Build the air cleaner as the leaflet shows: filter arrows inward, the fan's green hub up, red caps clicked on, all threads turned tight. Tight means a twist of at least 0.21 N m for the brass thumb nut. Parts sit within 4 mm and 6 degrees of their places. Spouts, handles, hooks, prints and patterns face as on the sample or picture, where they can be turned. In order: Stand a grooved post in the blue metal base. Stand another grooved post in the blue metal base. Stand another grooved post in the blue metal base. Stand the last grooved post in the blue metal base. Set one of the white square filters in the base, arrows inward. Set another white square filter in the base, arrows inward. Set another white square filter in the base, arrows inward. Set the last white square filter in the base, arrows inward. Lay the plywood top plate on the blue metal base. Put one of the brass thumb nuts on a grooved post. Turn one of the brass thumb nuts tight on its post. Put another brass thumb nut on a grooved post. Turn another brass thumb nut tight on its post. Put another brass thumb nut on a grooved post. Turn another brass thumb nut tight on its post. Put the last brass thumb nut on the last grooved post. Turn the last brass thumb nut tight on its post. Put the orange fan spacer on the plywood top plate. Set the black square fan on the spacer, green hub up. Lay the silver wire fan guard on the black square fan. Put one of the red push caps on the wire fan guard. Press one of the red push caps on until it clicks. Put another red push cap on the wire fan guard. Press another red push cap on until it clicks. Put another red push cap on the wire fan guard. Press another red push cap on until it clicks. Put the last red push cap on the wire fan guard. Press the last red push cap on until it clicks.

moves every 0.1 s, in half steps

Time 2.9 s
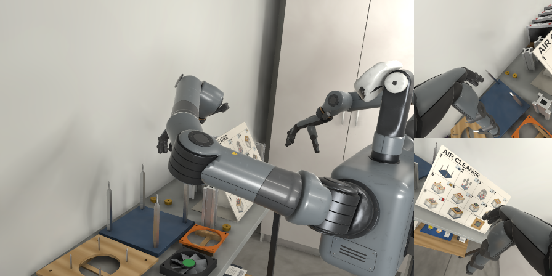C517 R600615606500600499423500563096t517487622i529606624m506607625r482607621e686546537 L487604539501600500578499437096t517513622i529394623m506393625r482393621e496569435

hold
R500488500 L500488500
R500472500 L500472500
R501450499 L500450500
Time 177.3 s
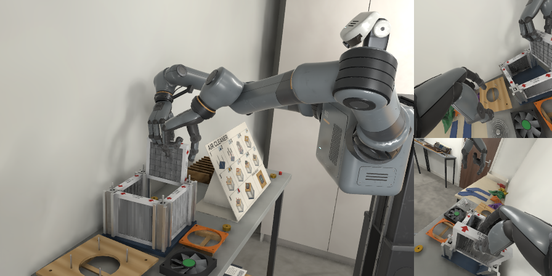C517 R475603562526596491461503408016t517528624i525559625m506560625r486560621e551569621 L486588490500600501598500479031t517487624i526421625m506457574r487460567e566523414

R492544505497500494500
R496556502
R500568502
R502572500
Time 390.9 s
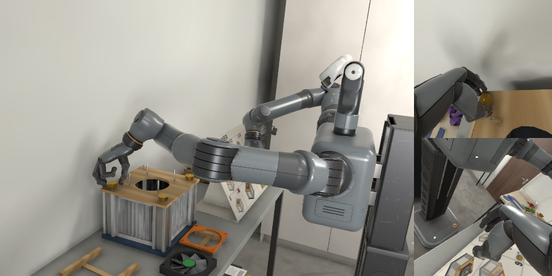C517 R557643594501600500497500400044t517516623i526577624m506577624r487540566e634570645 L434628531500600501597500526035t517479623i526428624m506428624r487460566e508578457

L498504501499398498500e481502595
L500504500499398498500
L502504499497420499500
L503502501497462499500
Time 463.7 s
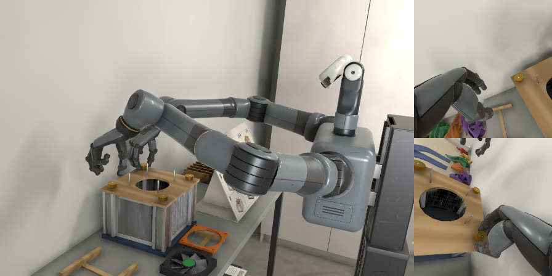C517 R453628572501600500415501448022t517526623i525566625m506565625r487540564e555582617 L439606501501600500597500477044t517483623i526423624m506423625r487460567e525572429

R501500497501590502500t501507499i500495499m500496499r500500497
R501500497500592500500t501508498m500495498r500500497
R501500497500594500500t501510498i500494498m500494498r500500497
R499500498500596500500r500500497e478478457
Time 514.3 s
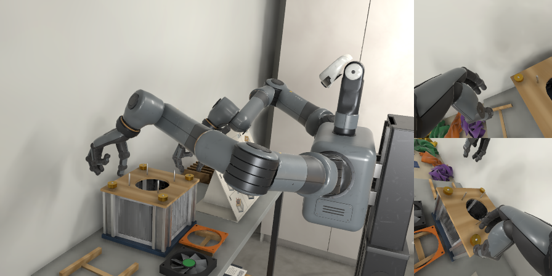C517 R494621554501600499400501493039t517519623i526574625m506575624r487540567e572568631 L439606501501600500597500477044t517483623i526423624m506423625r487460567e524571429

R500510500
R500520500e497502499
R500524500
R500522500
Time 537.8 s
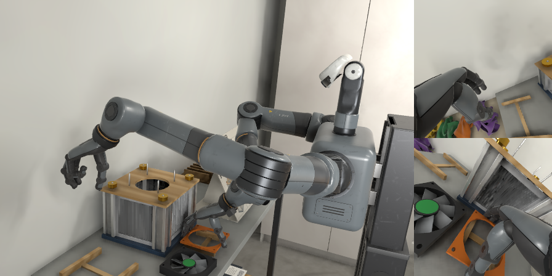C517 R508670524496600497409498542096t517477617i530612619m506612620r482611619e546585597 L430606478501600501597500477044t517483623i526423624m506423625r487460567e530571424

Rr500497501
Rt500514504i499489506m500492504r500496501
Rt500515504r500497501
hold
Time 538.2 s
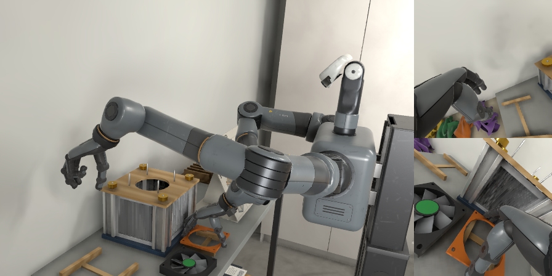C517 R508670524496600497409498541096t517478618i530612621m506611622r482610619e546585597 L430606478501600501597500477044t517483623i526423624m506423625r487460567e530571424

Rt500511504i499490504m500494502
Rt499507502i499492503m500494501
Rt499506502m500495501
Rt499504501i500494502m500496501r500498501
R501498502m500497501
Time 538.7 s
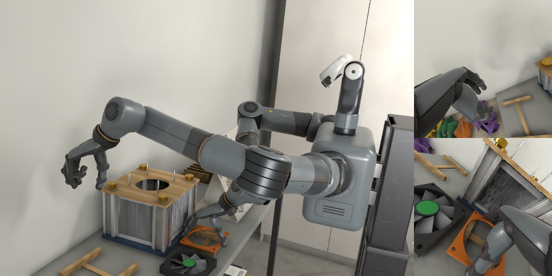C517 R509669524495600497409497541096t517478617i530611621m506611623r482611620e546585598 L430606478501600501597500477044t517483623i526423624m506423625r487460567e530571424

R501490502t499503501i500495502
R500484500r500497501
R500482500500500500500t500505501r500496501
R502488499t500507503i500495502
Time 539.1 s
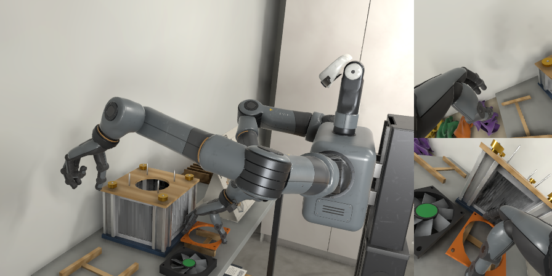C517 R508666524496600497409497541096t517478617i530610622m506611624r482610620e546584598 L430606478501600501597500477044t517483623i526423624m506423625r487460567e530571424

Rt500511504i500493503m500496501
Rt499513504i500493502m500495500
Rt499515505i500492503r500497501
Rt499510503i500494502r500497501
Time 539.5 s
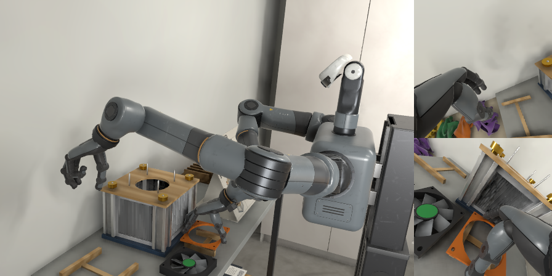C517 R509666524496600497409498541096t517480618i530611621m506612623r482611619e546584598 L430606478501600501597500477044t517483623i526423624m506423625r487460567e530571424

R512498497t499506502i500495502m500496501
R527498492t499505501i500496501e498494492
R543500484t499504501r500497501e497496488
R554500479t499503501e495502480
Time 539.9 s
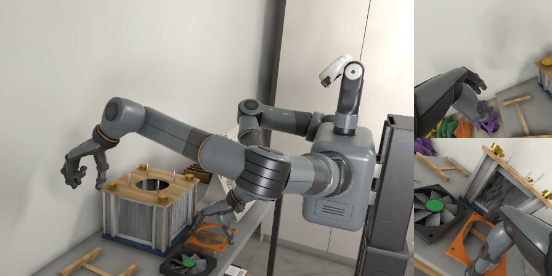C517 R516666522496600497409498541096t517479618i530611621m506611623r482611619e546583597 L430606478501600500597499477044t517483623i526423624m506423625r487460567e530571424

R550500479
R539500484t499505502
R524500491t500505501i500497501
Rt500507502r500497501
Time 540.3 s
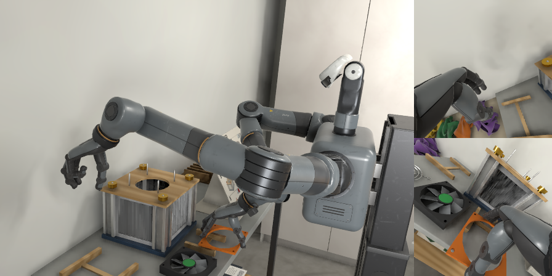C517 R523666518496600497409497541096t517478617i529610622m506611623r482611619e545584594 L430606478501600501597500477044t517483623i526423624m506423625r487460567e530571424

Rt500511503i500494502m500495501
Rt499510504i500495502r500496501
Rt499509503i500495502m500496501
R501494502t499508503i500496502r500497501 L500494500
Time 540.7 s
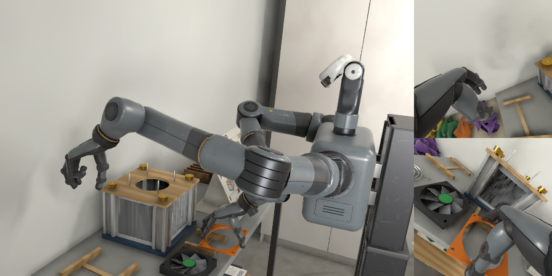C517 R523666519496600497409498541096t517480618i529607623m506612623r482612619e545584594 L430606478501600501597499477044t517483623i526423624m506423625r487460567e530571424

R501484502t499505502i501500500e500480500 L500482500e500482500
R500470500t498503501m500495501r500497501e499466498 L501468502e500466500
R500456500t498502500e500458500 L503456501e500458500
R503448501t499501500e502454504 L502448499e498458501
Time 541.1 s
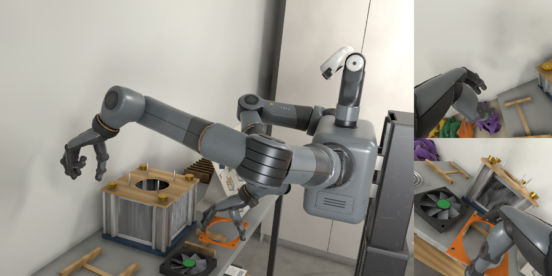C517 R522660519496600497409498541096t517480619i529607623m506613623r481612619e545578594 L430600478501600500597499477044t517483623i526423624m506423625r487460567e530565424

R500448500e501452502 L500446500e498456501
R500452500i500501500r500497501e500454500 L500454500e500454500
R500456500e500456500 L500458500e500454500
R500456500e500456500 L500456500e500456500
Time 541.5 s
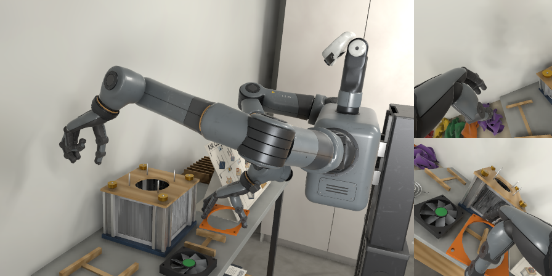C517 R522648519496600497409498541096t517479618i529608623m506612623r482612619e545568594 L430588478501600501597500477044t517483623i526423624m506423625r487460567e530555425

R500458500e500458500 L500456500e500458500
R500458500t499502500e500458500 L502458499e500458500
R500460500r500498501e500460500 L502460499e502458499
R500464500t499501500e499462498 L500464500e500460500
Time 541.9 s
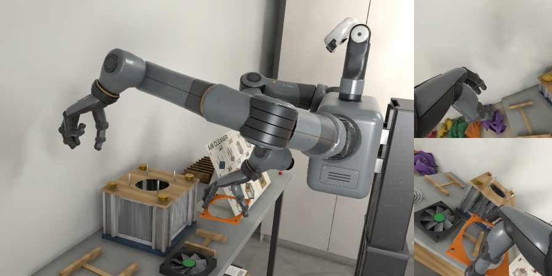C517 R522639519496600497409498541096t517479617i529607623m506612623r482612619e545558594 L430579478501600501597500477044t517483623i526423624m506423625r487460567e530546425

R502474499t499503502m500495501r500496501e498468496 L500476500e501464497
Rt499507503i501500500m500494501r500495502e498480496 L501490502
hold
Rt499506502m500495501r500497501
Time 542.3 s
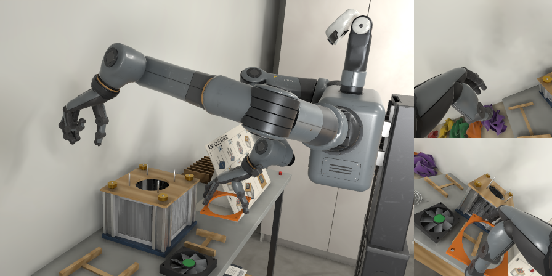C517 R523637519496600497409498541096t517481619i529607623m506612623r482612619e545554593 L430577478501600501597500477044t517483623i526423624m506423625r487460567e530541424

Rt499503501m500495501r500496501
Rt498502500m500495501
R499496503r500497501
R487482506t499501500
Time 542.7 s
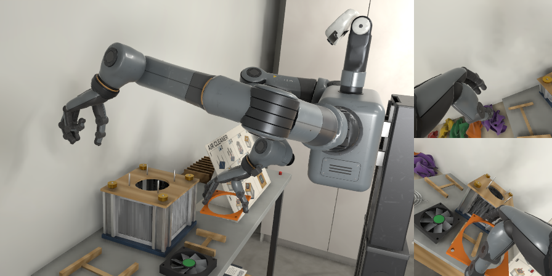C517 R522636519496600497409498541096t517480618i529607623m506612623r482612619e545554594 L430577478501600501597500477044t517483623i526423624m506423625r487460567e530541424

R474466510
R459446517499500503500t499502501
R448430520t499503501
R440422524499500503500
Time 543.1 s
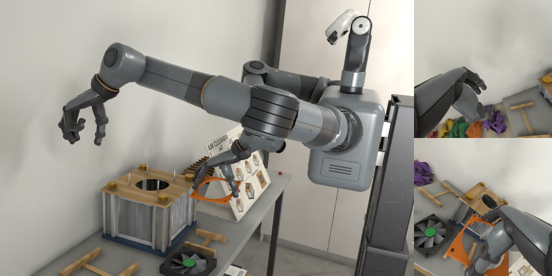C517 R512623523495600496409497541096t517479618i529607623m506612623r482612619e547548599 L430577478501600501597500477044t517483623i526423624m506423625r487460567e530541424

R432424525e518462529
R422446531499500503500t499502500i500501499m500496501e516472524
R408470535497500504500e510488517
R401488538497500504500
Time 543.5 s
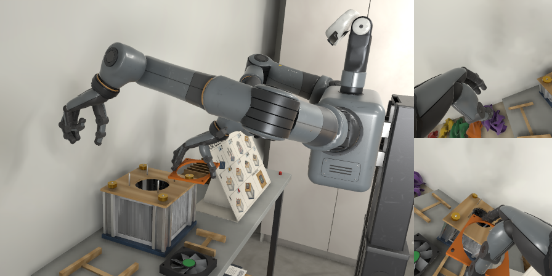C517 R494613529493600495409495541096t517479617i529605624m506612623r482612619e550543604 L430576478501600501597500477044t517483623i526423624m506423625r487460567e530542424

R400496541500500504500t499503501r500496501
R402500540500500504500t499504502i500501500m500495501
R403502537t499505502e495512494
R406502536497500504500r500497501e492512488
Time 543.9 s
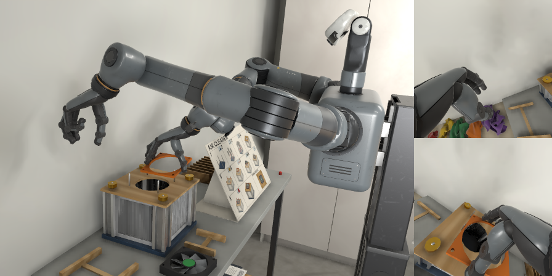C517 R472613538491599495409494541096t517480618i529605624m506612623r482612619e550546605 L430576478501600500597500477044t517483623i526423624m506423625r487460567e530542424

R417504531498500505500t499503501m500496501r500498501e492516488
R451520519
R483530506499498503500
R498522501r500496501
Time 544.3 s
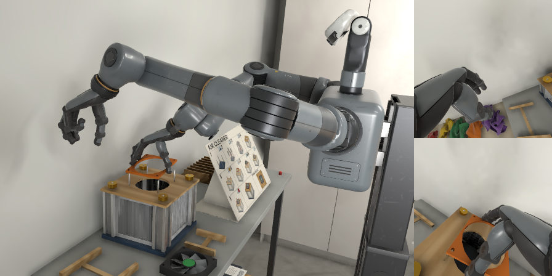C517 R463617541490599494409493541096t517480618i529606624m506612623r481612619e548550603 L430577478501600501597499477044t517483623i526423624m506423625r487460567e530542424

R502510499499500503500
Ri500501500r500497501
Rr500498501
R502500499t499502500
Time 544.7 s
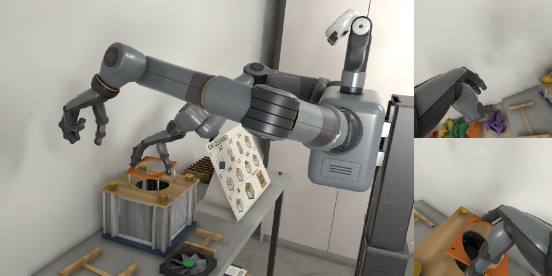C517 R463618541488599493409492541096t517480618i529606624m506612623r481612619e548551603 L430576478501600501597500477044t517483623i526423624m506423625r487460567e530542424

R503500501496500502500t499501500
R503498501494500505500
R504498500491498509500t499502501r500496501
R504498500487498510500t499503501
